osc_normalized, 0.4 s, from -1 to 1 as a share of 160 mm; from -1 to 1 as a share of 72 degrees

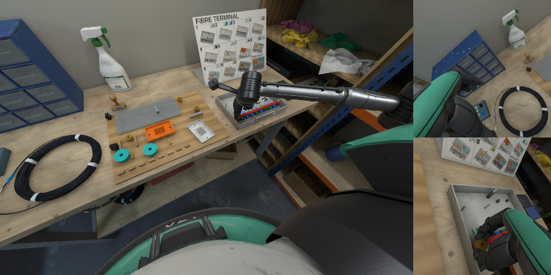R 444 -271 954, 0 1 -100, 80 -60 -1, 15, tips 14 32 124, 23 59 124, 7 65 125, -10 43 56, -22 42 51. L 362 379 1301, 0 -1 -100, -99 -16 0, 96, tips 15 12 123, 21 -106 124, 4 -106 125, -13 -107 122, -28 -104 102. Base. Head -18 52. Camera 96 -21 1364, 54 -19 -82, -30 -95 2

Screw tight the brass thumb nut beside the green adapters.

[-0.004, -0.004, -0.001, -0.008, -0.002, -0.006, 0.99, 0.000, 0.012, -0.012, 0.005, -0.006, -0.003, 0.001, -0.013, -0.012, 0.000, 0.000, 0.000, 0.000, 0.000, 0.000, 0.000, 0.000, 0.000, 0.000, 0.000, 0.000, -1.00, 0.000, 0.000, 0.000, 0.000, 0.000, 0.000, 0.000, 0.000, 0.000, 0.000, 0.000, 0.000, 0.000, 0.000, 0.000, 0.000, 0.000, 0.000, 0.000, 0.000]
